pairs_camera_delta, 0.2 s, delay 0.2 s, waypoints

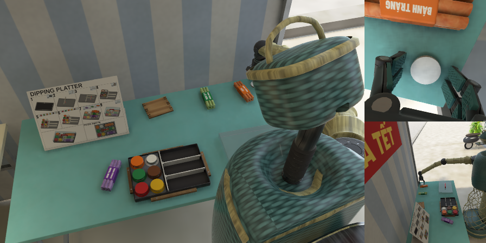R 426 -225 1836, 3 68 73, -23 -71 67, 80. Base. Camera 2039, -3 -67 -74

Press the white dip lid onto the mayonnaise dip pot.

position x=-1 y=+2 z=+2 rotation rx=+0.5 ry=-0.6 rz=-0.6 grip=-38 | base forward=+0 left=+0 turn_left=+0.0
